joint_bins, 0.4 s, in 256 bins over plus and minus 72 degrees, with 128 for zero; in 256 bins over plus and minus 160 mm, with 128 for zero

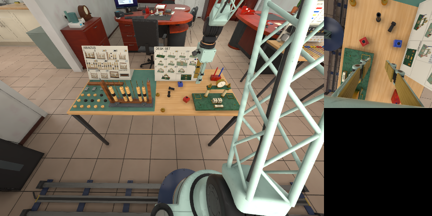R joints 5 33 105 0 42 -99, 774 -61 922, 2 -1 -100, 100 8 2, 60. Torso joints 24. Base. Camera 56 211 1447, 62 1 -79, 1 -100 0

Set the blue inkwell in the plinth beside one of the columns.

120 139 115 127 132 134 87 128 128 128 128
